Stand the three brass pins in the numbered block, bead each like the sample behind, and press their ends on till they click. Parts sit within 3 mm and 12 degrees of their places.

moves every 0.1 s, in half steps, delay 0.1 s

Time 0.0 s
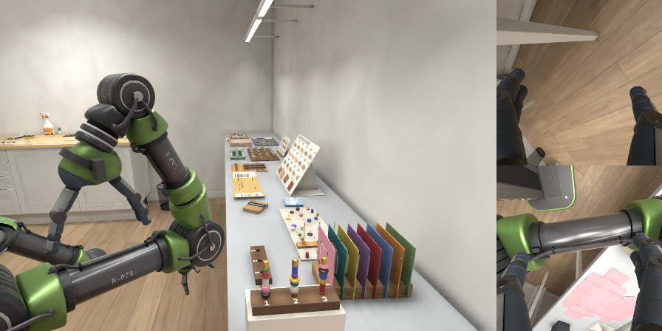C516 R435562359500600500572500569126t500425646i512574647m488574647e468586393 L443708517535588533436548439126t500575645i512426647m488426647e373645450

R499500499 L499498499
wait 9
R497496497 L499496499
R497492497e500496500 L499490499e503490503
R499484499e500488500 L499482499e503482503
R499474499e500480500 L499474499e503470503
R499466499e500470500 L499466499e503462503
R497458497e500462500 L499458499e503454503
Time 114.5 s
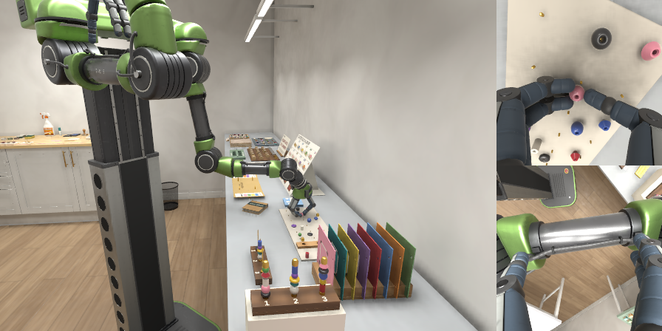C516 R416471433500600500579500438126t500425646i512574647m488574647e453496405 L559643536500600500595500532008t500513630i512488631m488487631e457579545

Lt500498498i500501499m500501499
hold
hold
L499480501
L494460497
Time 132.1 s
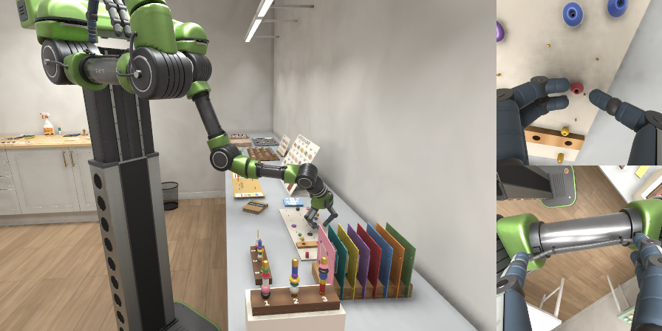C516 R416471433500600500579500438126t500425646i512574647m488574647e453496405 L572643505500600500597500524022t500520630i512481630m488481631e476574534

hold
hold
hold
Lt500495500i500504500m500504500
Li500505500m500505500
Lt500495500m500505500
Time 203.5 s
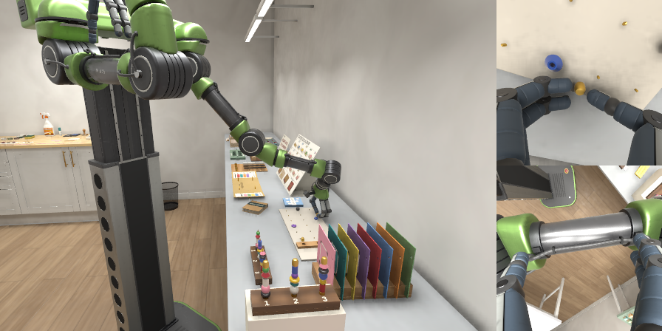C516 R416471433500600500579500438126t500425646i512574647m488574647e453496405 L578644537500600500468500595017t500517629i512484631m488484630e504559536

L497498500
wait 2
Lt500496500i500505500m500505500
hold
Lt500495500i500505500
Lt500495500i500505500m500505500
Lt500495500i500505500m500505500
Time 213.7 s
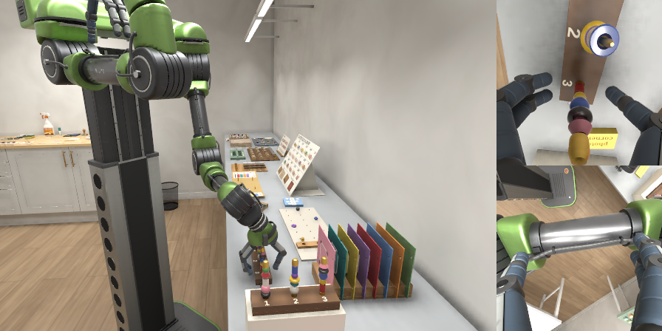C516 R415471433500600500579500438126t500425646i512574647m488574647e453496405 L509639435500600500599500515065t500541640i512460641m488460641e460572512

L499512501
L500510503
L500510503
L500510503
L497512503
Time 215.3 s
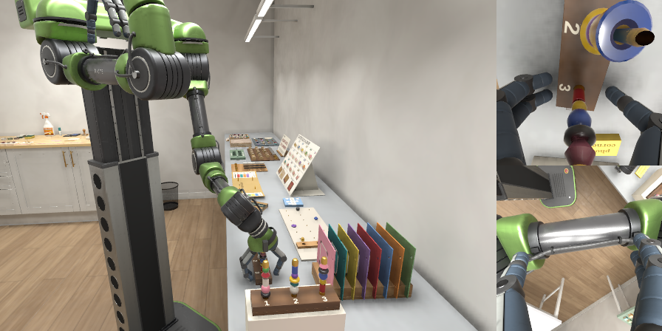C516 R415472433500600500579500438126t500425646i512574647m488574647e453496405 L510642434501600499599499515065t500541640i512460641m488460641e460571511

L497428506
L499386501
L497364503
L500364508t500496494i500504494m500505494
L520394532500508500500t500488489i500512489m500512489
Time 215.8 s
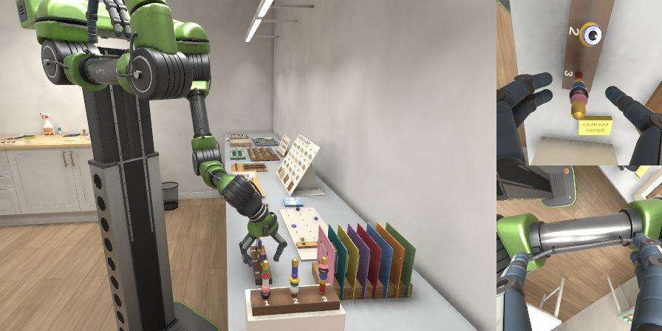C516 R416471433500600500579500438126t500425646i512574647m488574647e453496405 L509624435500600500599500515064t500541640i512460641m488460641e459572513

L547434559501516501500t500488490i500512490m500512490
L569476587501524501500t500489494i500511495m500510495
L581500601500526500500t500491498i500509499m500509499
L586516608500528500500t500491500i500508500m500509500
L586524608500528497500t500492496i500506497m500506497
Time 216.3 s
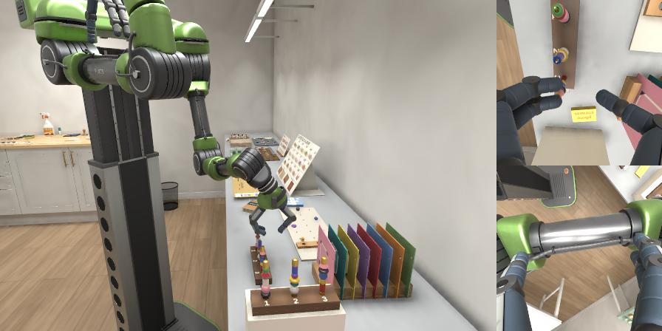C516 R416471433500600500579500438126t500425646i512574647m488574647e453496405 L521613449500600500600500502032t500525630i512476631m488476631e460576524

L584532606501528499500t500497500i500503500m500503500
L583540605500528497500t500494497i500504498m500504498
L581548601500528500500t500486492i500511496m500512495
L580556599499528499500t500499500i500501500m500501500
L575564595499528499500t500491496i500508498m500508498
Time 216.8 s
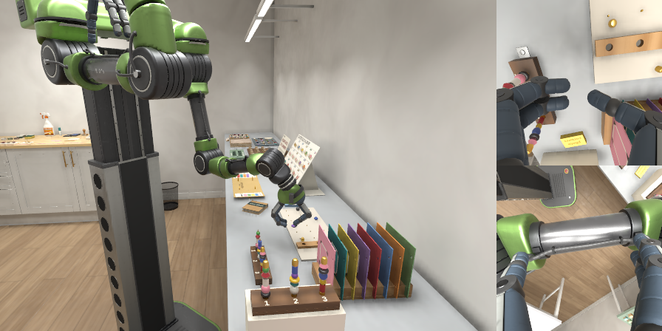C516 R415471433500600500579500438126t500425646i512574647m488574647e453496405 L537620469500600500598501483015t500515626i512483629m488483629e459578533

L568570589500528497500t500506505i500497503m500497503
L551566568500524497500m500498502
L533558544500516497500
L515538522t500503502
hold
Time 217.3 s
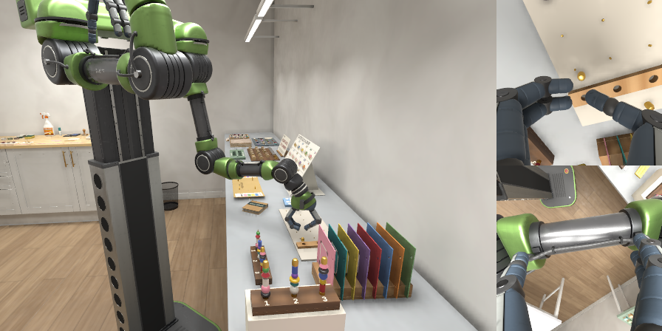C516 R416471433500600500579500438126t500425646i512574647m488574647e453496405 L550634486500600500594500465015t500516628i512484630m488485630e460578538

hold
hold
hold
L499512499
L500524500
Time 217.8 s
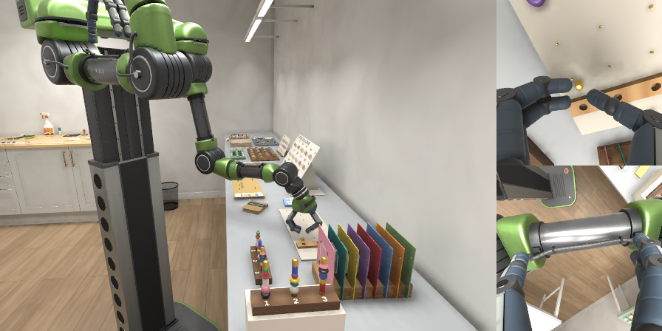C516 R416471433500600500579500438126t500425646i512574647m488574647e453496405 L551637487500600500593500464017t500517629i512484630m488484630e460578538

L500534500
L499534501
L499526501
L497518500
hold
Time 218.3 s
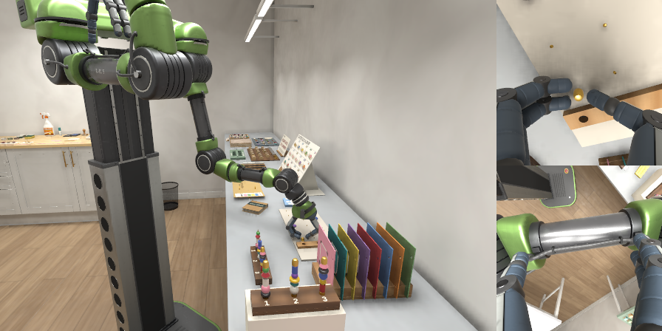C516 R416471433500600500579500438126t500425646i512574647m488574647e453496405 L551643487500600500593500464017t500517629i512484630m488484630e460578538

hold
hold
Lt500496500i500504500m500504500
Lt500495500i500505500
Lm500505500
Lt500495500i500505500m500505500
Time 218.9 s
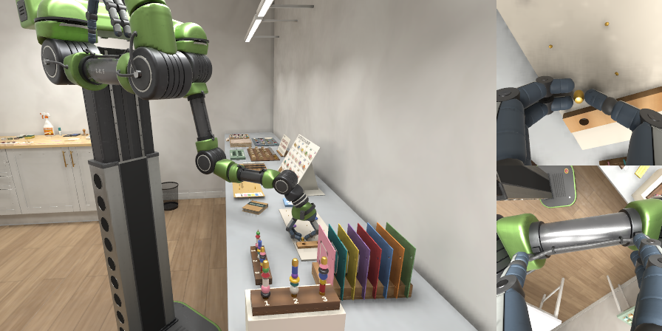C516 R416471433500600500579500438126t500425646i512574647m488574647e453496405 L551644486500600500593500464009t500513629i512488630m488488630e460578538

Lt500495500i500505500m500505500
Lt500501500i500505500m500499500
Lt500501500i500505500
Lt500499499i500500499m500502499
Lt500497499
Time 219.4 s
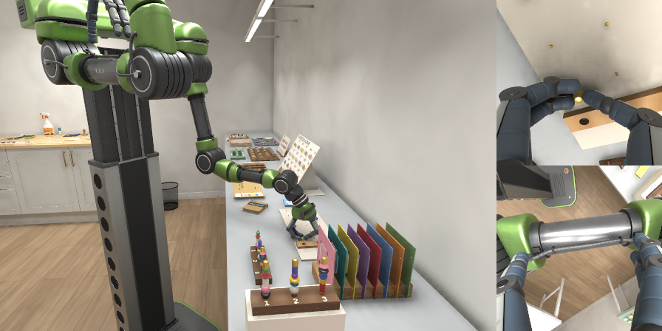C516 R416471433500600500579500438126t500425646i512574647m488574647e453496405 L551644486500600500593500464005t500512630i512494630m488488631e460578538

Li500498500
hold
hold
L499480501
L496460499
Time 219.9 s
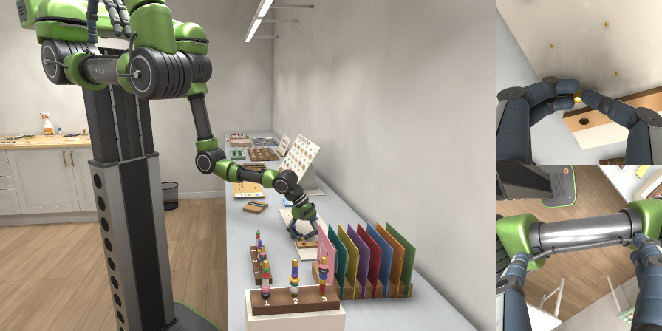C516 R416471433500600500579500438126t500425646i512574647m488574647e453496405 L551643486500600500593500464004t500511629i512492630m488488631e460578538

L475438480500496500500
L449430461501490501500
L424428441501484501500
L409430431500482500500
L400436423500482500500
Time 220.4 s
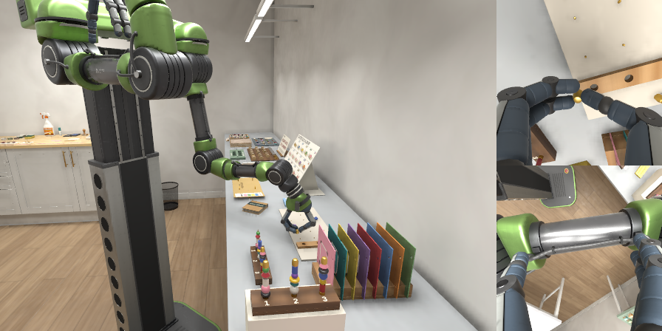C516 R416471433500600500579500438126t500425646i512574647m488574647e453496405 L542631480500600500595500470004t500511629i512492630m488488631e458579538

L398440421500482500500
L397446420500482500500
L394452420499484501500
L393460419499484501500
L397468420500486503500
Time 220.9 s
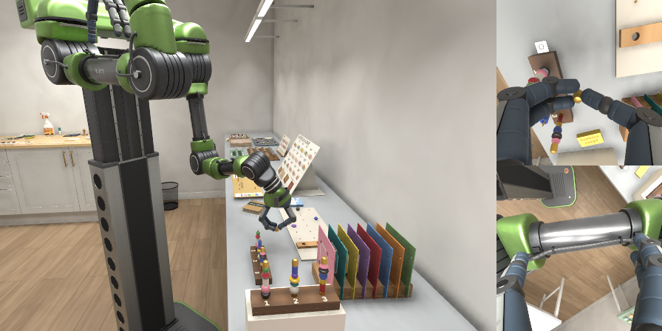C516 R416471433500600500579500438126t500425646i512574647m488574647e453496405 L519619460501600500599499483004t500511629i512492630m488488631e454579534

L415482433501490501500
L437494454501492501500
L463500475
L484502491499498501500
hold
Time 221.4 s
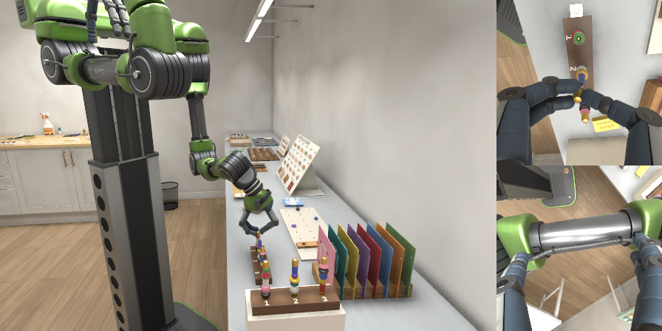C516 R415472433500600500579500438126t500425646i512574647m488574647e453496405 L507617450501600501599500489004t500511629i512492630m488488631e454578529

hold
hold
L499498501
L503500503496500507500
L512504508488500519500
L516506509487500523500
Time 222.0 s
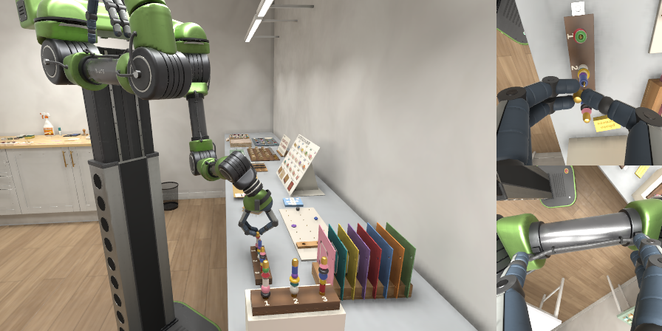C516 R415471433500600500579500438126t500425646i512574647m488574647e453496405 L507617450499600500599501489004t500511629i512492630m488488631e454578529

L512510508
L504512504
L500514503499500501500
L497512503
L497512503
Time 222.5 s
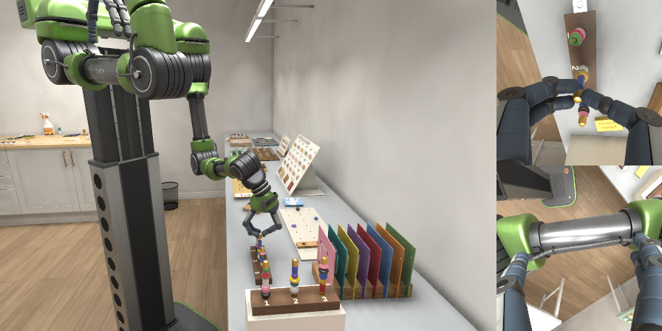C516 R416471433500600500579500438126t500425646i512574647m488574647e453496405 L509620451489599494599510488004t500511629i512492630m488488631e455578531

L499510501
L499510501
L499508501
hold
L499502501
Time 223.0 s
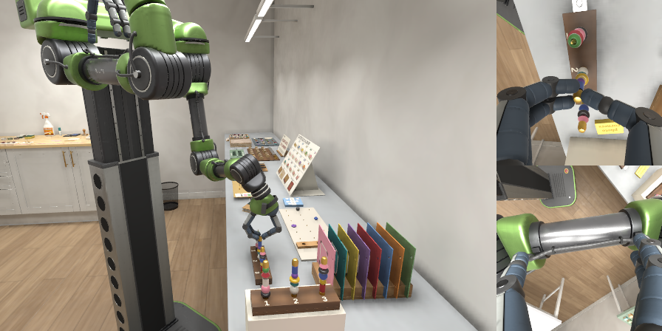C516 R415471433500600500579500438126t500425646i512574647m488574647e453496405 L508622451489599494599510488004t500510629i512492630m488488631e455578531

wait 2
Lt500499500m500501499
Lt500500501m500501500
Lt500502500i500498500m500498500
Lt500503500i500497500m500497500
Lt500505500i500495500m500496500
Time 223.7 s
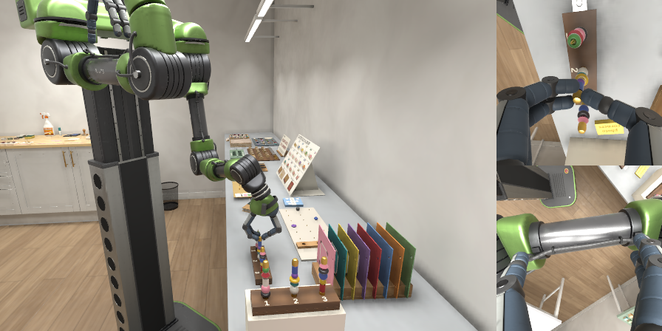C516 R415472433500600500579500438126t500425646i512574647m488574647e453496405 L508622451489599494599510488006t500512629i512491630m488487631e455578531

Lt500509500i500491500m500492500
Lt500509500i500490500
hold
Lm500498499
hold
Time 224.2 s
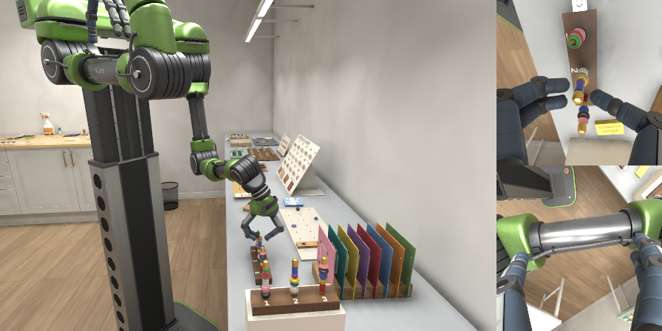C516 R415471433500600500579500438126t500425646i512574647m488574647e453496405 L508622451489599494599510488026t500522629i512480630m488479631e455578531

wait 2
L497502497506500487500t500508500i500491500m500492500
L497508492513500477500t500517508i500483508m500483508
L495516490512500478500t500518511i500482511m500482511
L497526494m500488509
L497534500m500494504
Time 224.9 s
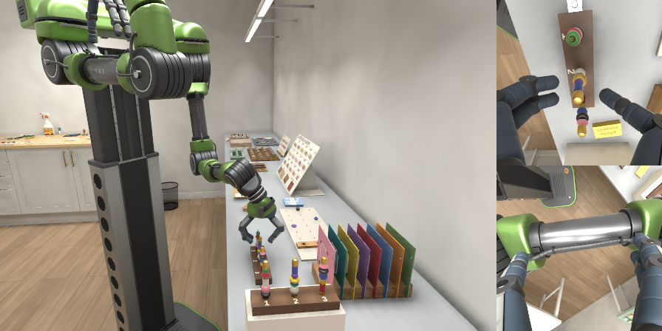C516 R415471433500600500579500438126t500425646i512574647m488574647e453496405 L508624450498600499599502489053t500536636i512466637m488466637e454578530

L499542501m500499501
L500544503
L500546503
L499546501
L497544503
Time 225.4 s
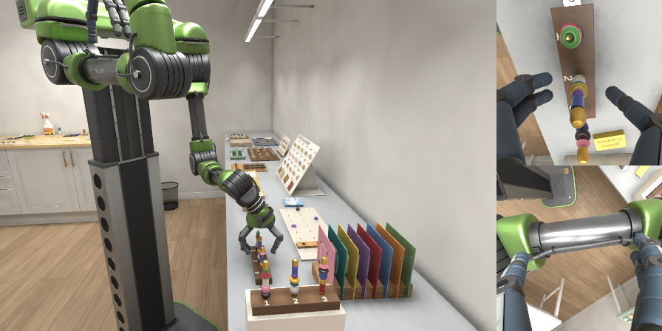C516 R416471433500600500579500438126t500425646i512574647m488574647e453496405 L508633450500600500599500489064t500541640i512460641m488460641e454578530

L499536501
L499528501
L499518501
L499512501
L499508501
